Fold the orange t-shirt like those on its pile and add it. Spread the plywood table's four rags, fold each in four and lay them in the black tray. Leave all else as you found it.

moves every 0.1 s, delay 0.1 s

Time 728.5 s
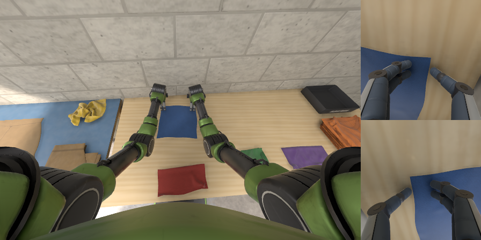C558 R525688399500600495498495400037t500473645i512527646m488527647e543637300 L469688400500600493496507600037t500527645i512473647m488473647e455637301 E500558

Rt500516495i500488497m500488497 L500505496t500490497i500508498m500508498
R500503496t500516494i500487496m500487496 Lt500482494i500513496m500513496
Rt500508499i500493499m500493499 L500504495
R500500497499500500500t500501502i500497501m500497501 L500502496498500500500t500485495i500512497m500512497
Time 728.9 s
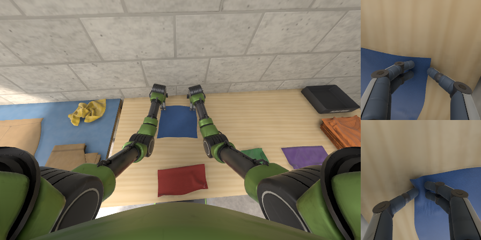C558 R525689398500600494498494400005t500490639i512512643m488512643e544637299 L469689399500600493495507600015t500515642i512483644m488483644e455637300 E500558

Rt500497504i500501502m500501502 Lt500496500i500505500m500505500
R501500497499500500500t500496503i500502502 L500499498t500501502i500502501m500502501
R501501497499500500500m500502502 L500499498499500500500t500504504i500499502m500499502
Rt500496502i500503501m500503501 Lt500504503i500498502m500498502
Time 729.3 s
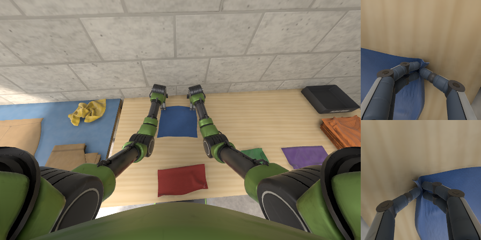C558 R525689397500600493498493400005t500490642i512511644m488511644e544637299 L469689398500600492495508600001t500508641i512490643m488490643e455637300 E500558

R501501497498500500500t500495503i500504502m500504502 L500500498498500500500
Rt500494503i500504502m500505502 L500501498t500504502m500498501
R500502498498500500500i500504502 L500501498498500500500t500502502m500500501
R500503498498500500500t500501500i500498499m500497499 L500502498t500499500i500502500m500502500
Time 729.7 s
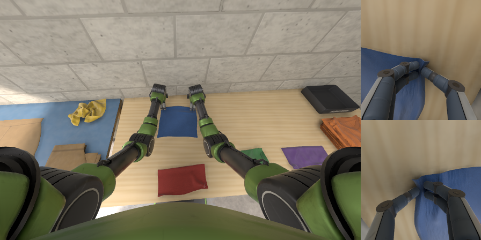C558 R525688397500600492498492400009t500488643i512514646m488514646e544637300 L469689398500600490495510599005t500510642i512488645m488488645e455637301 E500558

R500503498498500500500t500506497i500492497m500492497 L500502498498500500500t500497499i500504499m500504499
R501503497498500500500t500514494i500486495m500486495 L500502497t500491496i500509497m500509497
R501503497498500500500t500517492i500485494m500485494 L500502497t500489495i500510496m500510496
R501501497498500500500t500514493i500488495m500487495 L500501497t500487493i500511495m500512495
